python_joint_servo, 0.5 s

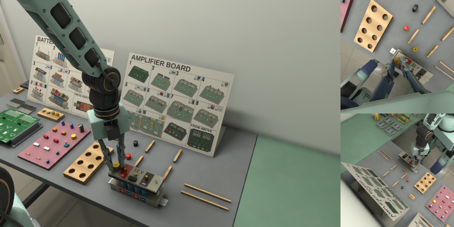R joints -39 23 -19 133 16 26 -62, 353 126 106, 0 -1 -100, 93 -36 0, 20. Torso joints 393. Base. Camera 81 -350 675, 58 55 -59, 70 -72 2
arm.servo_j([-0.686, 0.407, -0.340, 2.315, 0.282, 0.461, -1.089])
arm.gripper.move(0.020)
torso.move(0.393)
base.move(0.000, 0.000, 0.000)

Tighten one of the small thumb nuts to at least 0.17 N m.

arm.servo_j([-0.727, 0.412, -0.386, 2.317, 0.329, 0.464, -0.917])
arm.gripper.move(0.010)
